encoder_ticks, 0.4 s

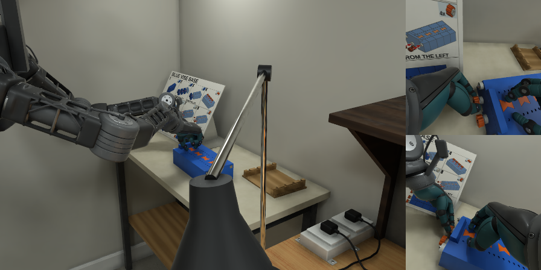R joints 65 19 -85 83 27 -47 74, 632 63 77, 15 28 -95, 96 19 21, 18, tips 15 31 123, 24 64 125, 6 64 125, -10 40 66. L joints 34 12 -15 69 42 -74 42, 650 138 30, -21 -70 -68, -87 -19 46, 9, tips 15 -28 125, 16 -61 127, 7 -44 73, -10 -40 65. Torso joints 428. Base. Camera 271 -1178 595, 29 89 -34, 95 -31 0
2784,2267,1078,2991,2351,1513,2894,18,15,31,123,24,64,125,6,64,125,-10,40,66,2432,2187,1882,2830,2523,1209,2524,9,15,-28,125,16,-61,127,7,-44,73,-10,-40,65,428,0,0,2048

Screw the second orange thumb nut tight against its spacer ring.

2770,2264,1073,2982,2329,1523,2905,21,15,28,125,24,64,125,6,65,125,-10,40,65,2426,2187,1881,2837,2524,1205,2525,14,15,-26,124,15,-68,125,6,-44,74,-10,-40,66,427,0,0,2048
